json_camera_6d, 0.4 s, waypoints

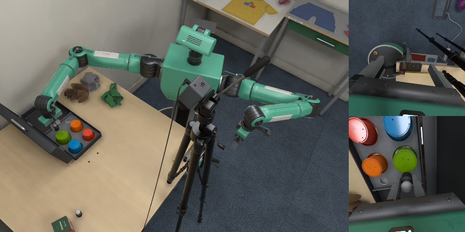R -655 59 1476, -10 57 81, -57 64 -52, 27. L 330 117 1350, -11 57 81, -64 59 -50, 110. Base. Camera 1418, 11 -58 -81
{"right": {"position": [-0.655, 0.059, 1.476], "rotation": [0.816, 0.514, -0.263, -0.569, 0.637, -0.521], "gripper": 0.027}, "left": {"position": [0.330, 0.117, 1.350], "rotation": [0.762, 0.574, -0.301, -0.639, 0.587, -0.497], "gripper": 0.110}, "base": [0.000, 0.000, 0.000]}

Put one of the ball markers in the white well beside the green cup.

{"right": {"position": [-0.693, 0.049, 1.505], "rotation": [0.815, 0.517, -0.260, -0.569, 0.635, -0.522], "gripper": 0.023}, "left": {"position": [0.329, 0.117, 1.350], "rotation": [0.762, 0.574, -0.301, -0.639, 0.587, -0.498], "gripper": 0.110}, "base": [0.000, 0.000, 0.000]}
